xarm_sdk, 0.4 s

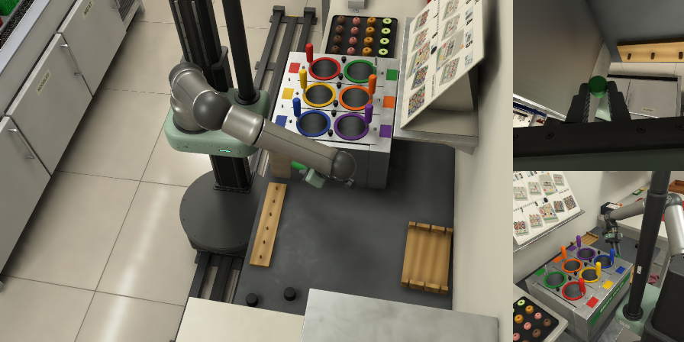R 225 399 156, -46 -51 -73, 89 -31 -33, 22. Base. Camera 1207 606 1501, -56 -21 -80, -21 97 -11
arm.set_servo_cartesian([224.8, 398.9, 156.4, -155.3, 36.8, 85.9])
arm.set_gripper_position(169)
base.move(0.0, 0.0, 0.0)

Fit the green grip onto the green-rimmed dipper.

arm.set_servo_cartesian([202.6, 437.1, 260.4, -148.2, 16.9, 99.7])
arm.set_gripper_position(3)
